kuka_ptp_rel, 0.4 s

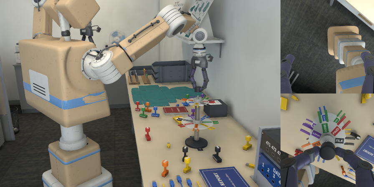R joints 127 20 -138 65 -74 44 -135, 486 -335 287, 0 0 -100, -14 -99 0, 25, tips 0 -21 145, 0 21 146. L joints 164 33 -118 121 -76 59 -100, 266 249 412, 0 0 -100, 0 -100 0, 126, tips 0 75 146, 0 -74 147. Torso joints 491. Base. Camera -501 -1069 635, 62 72 -29, 75 -66 -3

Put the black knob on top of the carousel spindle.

R: PTP_REL {A1 -0.91, A2 1.04, A3 0.87, A4 1.15, A5 0.87, A6 -1.54, A7 1.02}
R: GRIP(9.8)
